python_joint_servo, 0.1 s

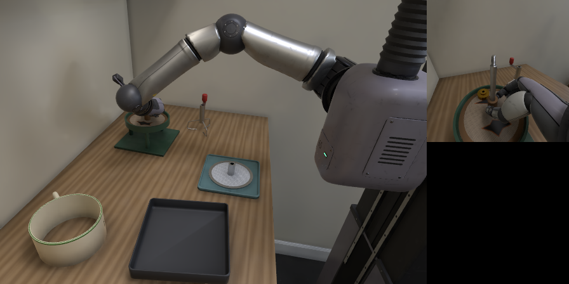R joints 111 12 23 66 99 87 14, 587 -301 968, 46 -54 -71, -76 -65 0, 7, tips 13 25 104, 13 53 105, 5 38 53, -8 36 46. Torso joints 797. Base. Camera 326 477 1359, 4 -85 -52, -99 -9 7
arm.servo_j([1.945, 0.206, 0.402, 1.159, 1.725, 1.510, 0.242])
arm.gripper.move(0.007)
arm.move_thumb(0.013, 0.025, 0.104)
arm.move_index(0.013, 0.053, 0.105)
arm.move_middle(0.005, 0.038, 0.053)
arm.move_ring(-0.008, 0.036, 0.046)
torso.move(0.797)
base.move(0.000, 0.000, 0.000)

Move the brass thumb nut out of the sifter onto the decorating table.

arm.servo_j([1.946, 0.206, 0.401, 1.161, 1.725, 1.510, 0.242])
arm.gripper.move(0.010)
arm.move_thumb(0.012, 0.023, 0.104)
arm.move_index(0.013, 0.056, 0.105)
